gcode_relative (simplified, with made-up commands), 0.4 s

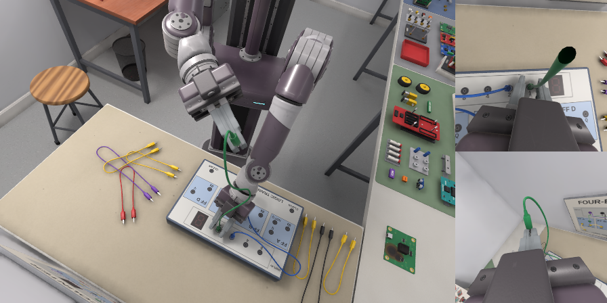R 596 8 474, 75 62 -23, 50 -76 -42, 3. L 613 21 75, 53 -28 -80, -46 -89 0, 26. Base. Camera 841 -3 806, -56 0 -83, -18 97 12

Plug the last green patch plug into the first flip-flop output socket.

T1 G91 G1 X0.0 Y0.0 Z0.0 A0.0 B0.0 C0.0 S0.0
T2 G91 G1 X-4.8 Y2.4 Z6.7
